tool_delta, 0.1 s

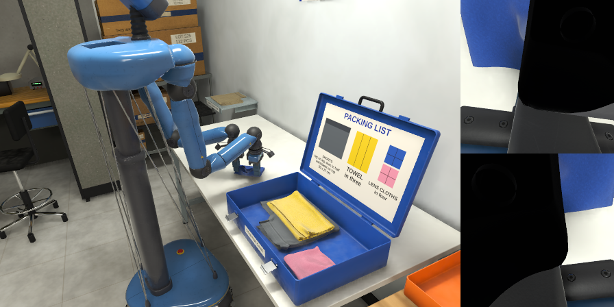R 83 808 1439, 4 100 8, 40 -9 91, 5. L -22 803 1486, 4 99 9, -40 10 -91, 6. Base. Camera 850, -3 43 90, 100 7 0

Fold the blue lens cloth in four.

R500501496499500500495 L500500500500500500498
